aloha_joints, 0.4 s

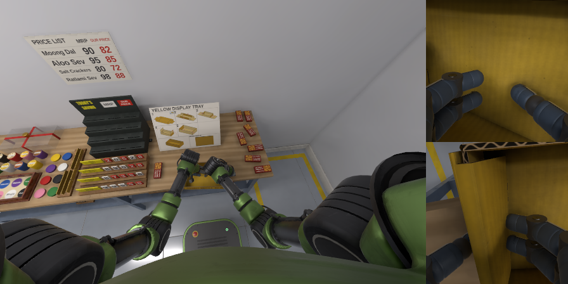R joints -29 -2 85 -38 -102 -54, 414 -124 22, 12 -4 -99, 10 99 -3, 15, tips 0 -17 143, 12 16 144, -12 14 144. L joints -24 3 82 -12 -89 -72, 440 17 29, -5 -46 -89, 11 88 -46, 26, tips 0 22 145, 12 -21 146, -12 -21 146. Torso joints 774. Base. Camera 97 -10 945, 52 -6 -85, -12 -99 0
[-0.420, 0.060, 1.430, -0.210, -1.550, -1.259, 0.21, 0.000, 0.022, 0.145, 0.012, -0.021, 0.146, -0.012, -0.021, 0.146, -0.513, -0.030, 1.480, -0.660, -1.786, -0.947, 0.12, 0.000, -0.017, 0.143, 0.012, 0.016, 0.144, -0.012, 0.014, 0.144, 0.774, 0.000, 0.000, 0.000]

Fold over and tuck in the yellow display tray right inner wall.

[-0.415, 0.060, 1.404, -0.206, -1.527, -1.260, 0.41, 0.000, 0.047, 0.148, 0.012, -0.020, 0.146, -0.012, -0.021, 0.146, -0.504, -0.035, 1.485, -0.649, -1.774, -0.950, 0.00, 0.000, 0.008, 0.131, 0.012, -0.001, 0.139, -0.012, -0.002, 0.139, 0.773, 0.000, 0.000, 0.000]
